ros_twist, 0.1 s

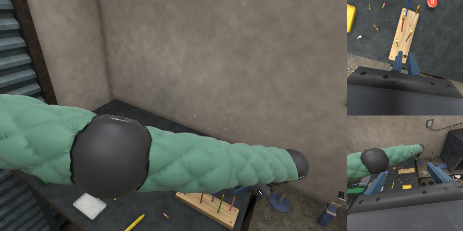R 635 -121 560, 53 78 -34, 83 -55 5, 110. L 952 254 147, -42 27 -87, 54 84 0, 15. Camera 648 -154 727, 12 83 -54, 99 -11 6

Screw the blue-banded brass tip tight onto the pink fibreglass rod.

right_twist: {linear: {x: 0.000, y: 0.000, z: 0.000}, angular: {x: 0.00, y: 0.00, z: 0.00}}
right_gripper: {position: 0.110}
left_twist: {linear: {x: 0.002, y: 0.007, z: -0.007}, angular: {x: 0.00, y: 0.00, z: 1.23}}
left_gripper: {position: 0.022}
